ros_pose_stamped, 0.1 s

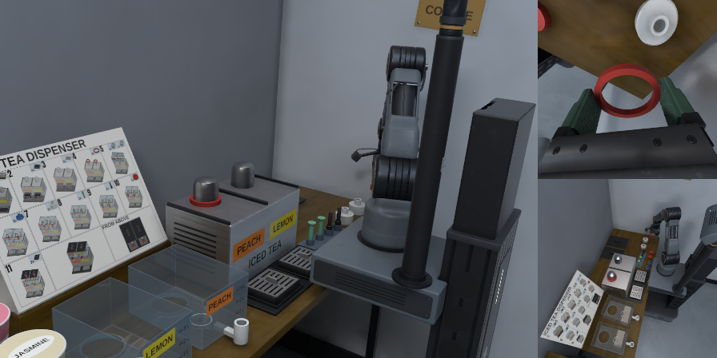R 228 -395 117, 0 -1 -100, 70 -71 1, 79. Base. Camera -364 1324 733, 48 -81 -33, -85 -53 6
pose: {position: {x: 0.2283, y: -0.3948, z: 0.1170}, orientation: {x: 0.925, y: 0.380, z: -0.001, w: 0.006}}
gripper: {position: 0.0786}
base: {forward: 0.0000, left: 0.0000, turn_left: 0.000}

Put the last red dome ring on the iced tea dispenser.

pose: {position: {x: 0.2498, y: -0.3544, z: 0.1559}, orientation: {x: 0.925, y: 0.380, z: 0.000, w: 0.003}}
gripper: {position: 0.0686}
base: {forward: 0.0002, left: 0.0000, turn_left: 0.000}
